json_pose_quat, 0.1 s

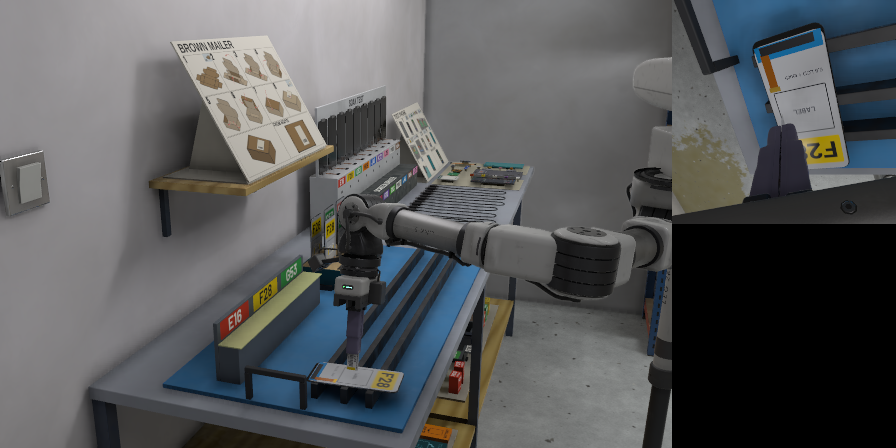R 801 68 100, 9 22 -97, -38 -89 -24, 0. Camera 894 1137 632, -6 -96 -28, -100 6 -1
{"arm": {"position": [0.801, 0.068, 0.100], "rotation": [0.120, -0.972, 0.199, -0.024], "gripper": 0.000}}

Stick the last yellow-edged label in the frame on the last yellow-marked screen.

{"arm": {"position": [0.799, 0.070, 0.090], "rotation": [0.119, -0.978, 0.173, -0.021]}}
